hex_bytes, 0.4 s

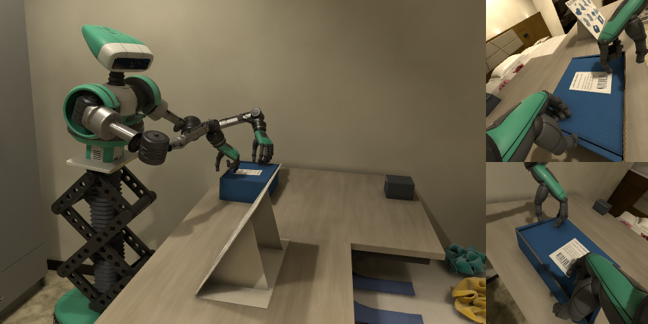R -50 553 1873, -16 96 22, 98 12 18, 38, tips 15 9 125, 14 81 125, 6 44 74, -10 40 66, -21 39 59. L 83 551 2027, -18 98 -10, -48 0 88, 36, tips 15 -21 125, 21 -72 126, 4 -72 125, -13 -73 121, -27 -74 110. Base. Camera 1462, 1 27 96, 100 -3 0

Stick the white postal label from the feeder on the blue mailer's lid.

8077F18028008008009F180080080081281680D800800800800800800800800800800800800800800800A8D8018037F4800800800800800800800800800800800800800800800
